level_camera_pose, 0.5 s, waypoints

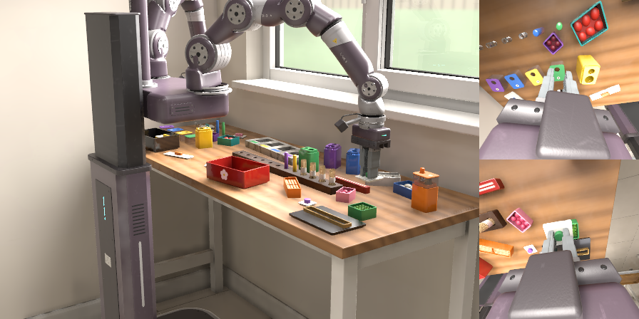R 330 444 1570, 0 100 1, 52 1 -86, 16. L -146 430 2417, -1 100 0, 17 0 -99, 22. Base. Camera 1371, 0 25 97, 100 1 0
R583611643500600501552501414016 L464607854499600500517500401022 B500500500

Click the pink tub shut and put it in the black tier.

R583611642500600501552501414000 L492611870500600499471499404022
